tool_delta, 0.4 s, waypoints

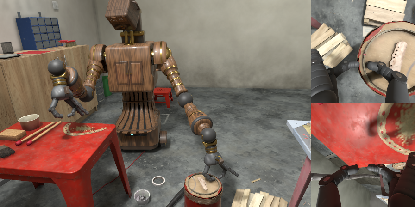R -425 376 908, 15 91 -40, 60 24 77, 18, tips 0 -19 129, 23 102 129, 0 17 131, -23 99 133. L 270 767 923, 13 94 -32, -98 7 -21, 16, tips 0 18 129, 23 -102 130, 0 -16 130, -23 -102 130. Camera 980, -2 34 94, 100 5 0

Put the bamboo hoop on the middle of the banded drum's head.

R500500500500500500499t500501499i500500500m500500500r500504496 L509497472500500500517t500512501i500499499m500488500r500500500
